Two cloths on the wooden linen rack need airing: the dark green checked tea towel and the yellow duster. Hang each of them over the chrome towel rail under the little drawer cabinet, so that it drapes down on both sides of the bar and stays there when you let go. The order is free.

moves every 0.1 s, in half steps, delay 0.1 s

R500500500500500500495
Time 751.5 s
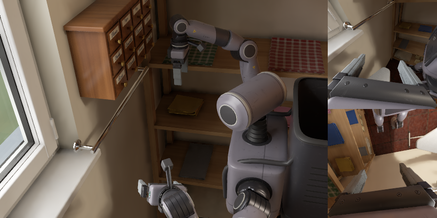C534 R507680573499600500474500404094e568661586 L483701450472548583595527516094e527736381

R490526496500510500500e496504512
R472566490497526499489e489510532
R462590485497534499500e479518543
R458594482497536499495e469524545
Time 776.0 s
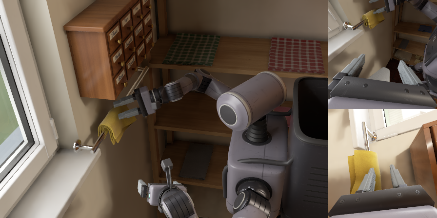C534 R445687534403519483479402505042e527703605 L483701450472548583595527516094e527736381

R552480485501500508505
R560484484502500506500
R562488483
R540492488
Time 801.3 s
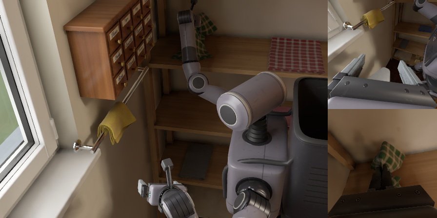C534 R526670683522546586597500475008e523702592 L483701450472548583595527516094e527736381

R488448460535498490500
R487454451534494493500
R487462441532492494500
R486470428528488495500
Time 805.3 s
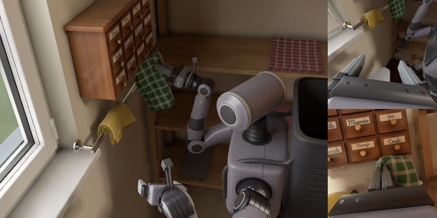C534 R481674590412470537539501592007e520762574 L483701450472548583595527516094e527736381

hold
hold
hold
hold
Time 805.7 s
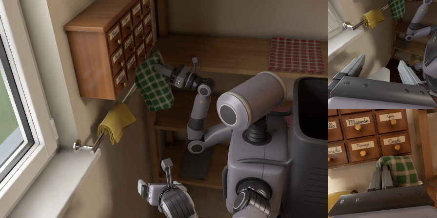C534 R481674590412470537539501592007e520762574 L483701450472548583595527516094e527736381

hold
hold
hold
hold
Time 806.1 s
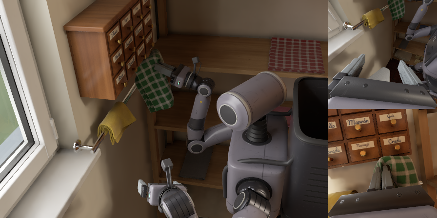C534 R481674590412470537539501592007e520762574 L483701450472548583595527516094e527736381

hold
hold
hold
hold
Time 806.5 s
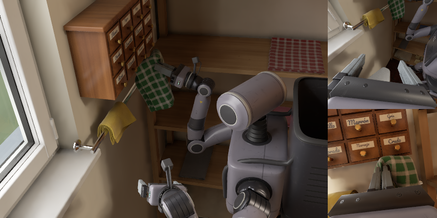C534 R481674590412470537539501592007e520762574 L483701450472548583595527516094e527736381

hold
hold
hold
hold
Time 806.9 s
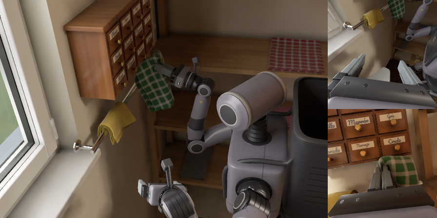C534 R481674590412470537539500592007e520762574 L483701450472548583595527516094e527736381

hold
R496502502
R481510506498500496500
R463516509496500491500
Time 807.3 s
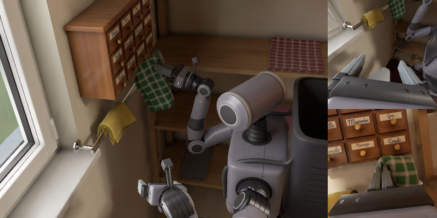C534 R481674590412470537539500592007e520762574 L483701450472548583595527516094e527736381

R455514512496498491500
R455510512497498493500
R453506512500500494500
R453502512500500496500
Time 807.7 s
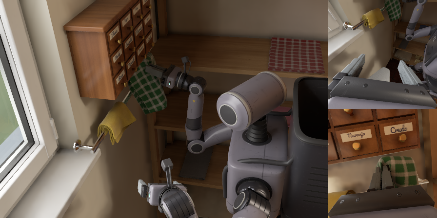C534 R471677592410477537538500592007e520762574 L483701450472548583595527516094e527736381

R454500514498500496500
R454500514
R453500512499500498500
R453502512498500496500
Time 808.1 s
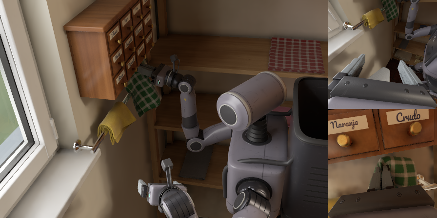C534 R461677595410479537538500592007e519760575 L483701450472548583595527516094e527736381

R455500512498500496500
R458500513
R474500506499500498500
R492502501
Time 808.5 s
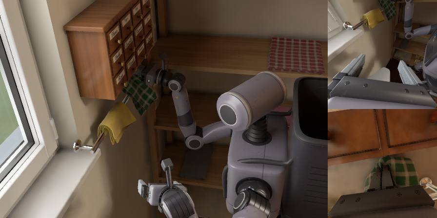C534 R451678598409482538539500592007e518758576 L483701450472548583595527516094e527736381

hold
R500500500
hold
hold
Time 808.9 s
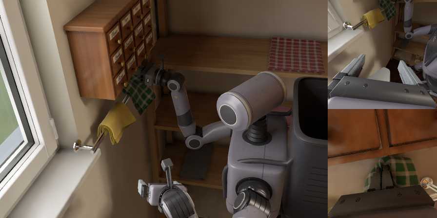C534 R450678598409483538539500592007e518757576 L483701450472548583595527516094e527736381

hold
R490506502501498502500
R483514505
R481522506501500502500
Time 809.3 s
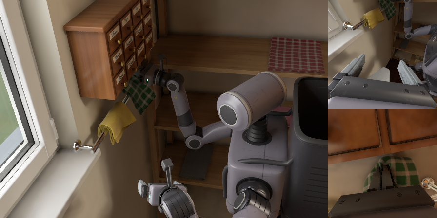C534 R449679598409482537538500593007e518758576 L483701450472548583595527516094e527736381

R484522504
R490524502499500498500e507516506
R496528502498498494500
R502530499496498491500
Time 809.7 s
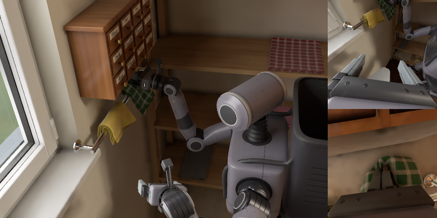C534 R446684599409483537538500593007e520761576 L483701450472548583595527516094e527736381

R507530497495500487500
R511528495493500483500
R516524496492500481500
R520518496492500481500
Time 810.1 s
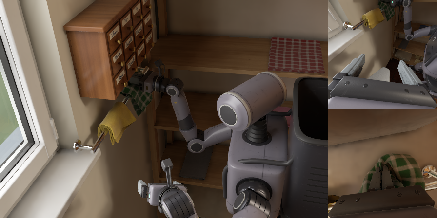C534 R448690598407494537537500593007e520763575 L483701450472548583595527516094e527736381

R520514496493500483500
R512510497495500489500
hold
R500502500
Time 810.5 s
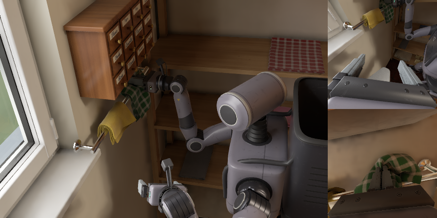C534 R452692597407504537537500593007e519760574 L483701450472548583595527516094e527736381

hold
hold
hold
hold
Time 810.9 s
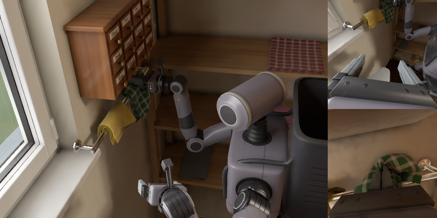C534 R452692597407505537537500593007e519760574 L483701450472548583595527516094e527736381

hold
hold
hold
hold
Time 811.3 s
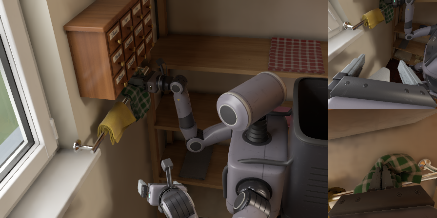C534 R452692597407505537537500593007e519760574 L483701450472548583595527516094e527736381

hold
hold
hold
hold
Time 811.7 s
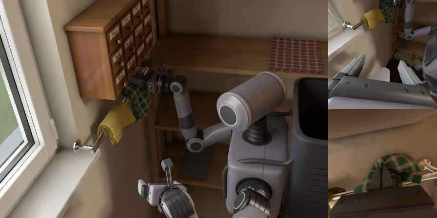C534 R452692597407505537537500593007e519760574 L483701450472548583595527516094e527736381

hold
hold
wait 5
R500500500499500498514
R498500501499502498535
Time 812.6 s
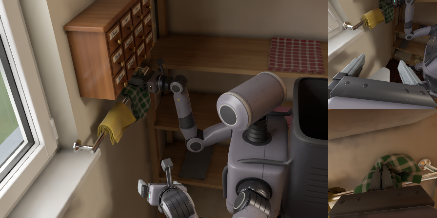C534 R452692597407505537537500593007e519760574 L483701450472548583595527516094e527736381

hold
R500500500500500500540
R500498500500500500536
R500498500500500500537
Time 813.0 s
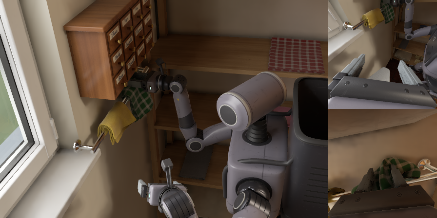C534 R452692597408505538538500592047e519760574 L483701450472548583595527516094e527736381

hold
R500498500
hold
hold
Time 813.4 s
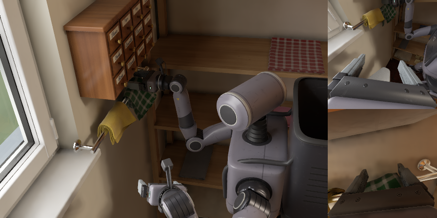C534 R452692597408505538538500592084e519759574 L483701450472548583595527516094e527736381

hold
hold
hold
hold
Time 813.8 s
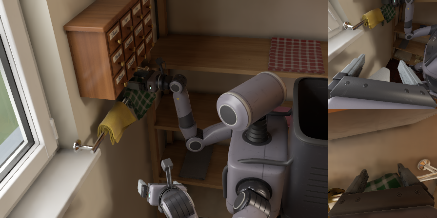C534 R452692597408506538538500592084e519759574 L483701450472548583595527516094e527736381

hold
hold
hold
hold
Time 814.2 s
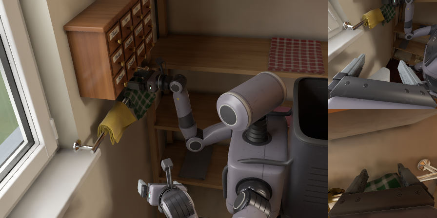C534 R452692597408505538538500592084e519759574 L483701450472548583595527516094e527736381

hold
hold
hold
hold
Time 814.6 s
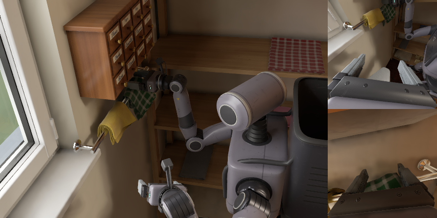C534 R452692597408505538538500592084e519759574 L483701450472548583595527516094e527736381

hold
hold
hold
hold
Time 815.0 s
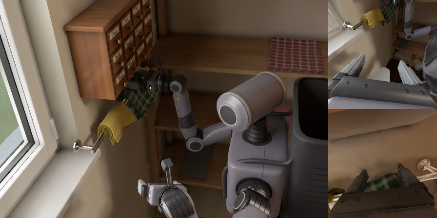C534 R452692597408505538538500592084e519759574 L483701450472548583595527516094e527736381

hold
hold
hold
R512480497505500511500
R523462493509500522500
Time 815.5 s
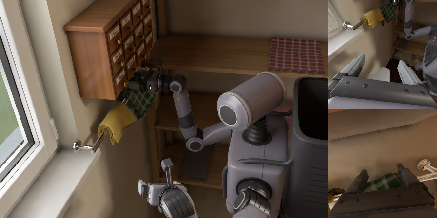C534 R452692597408505538538500592084e519759574 L483701450472548583595527516094e527736381

R537460489509500522500
R546468486507500517500
R558476483505500511500
R568484481503500507500e502502499
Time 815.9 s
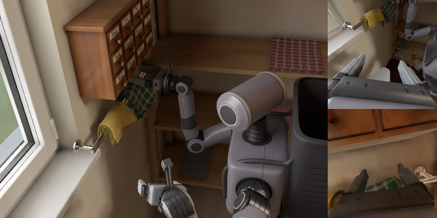C534 R458685596408491538538500592084e520761574 L483701450472548583595527516094e527736381

R573490479
R578494479
R582494478
R575494478
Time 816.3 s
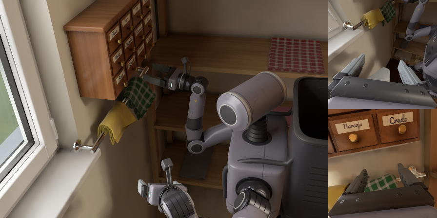C534 R475681591409486538538500592084e519761572 L483701450472548583595527516094e527736381

R547496488
hold
hold
hold
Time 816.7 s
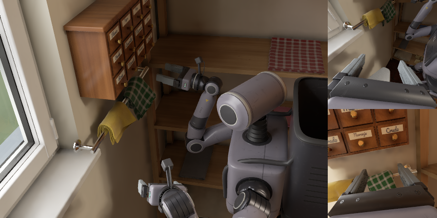C534 R486680588408486538538500592084e518758570 L483701450472548583595527516094e527736381

hold
hold
hold
hold
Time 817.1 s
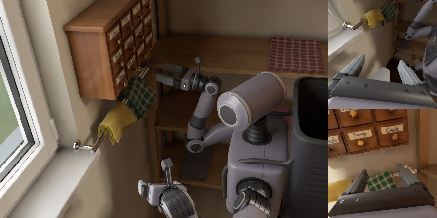C534 R486680588408486538538500592084e518758570 L483701450472548583595527516094e527736381

hold
hold
hold
hold
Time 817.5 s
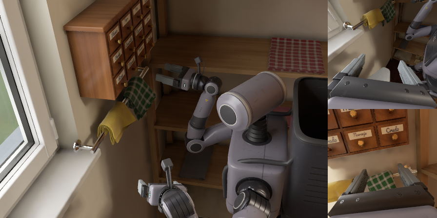C534 R486680588408486538538500592084e518758570 L483701450472548583595527516094e527736381

done
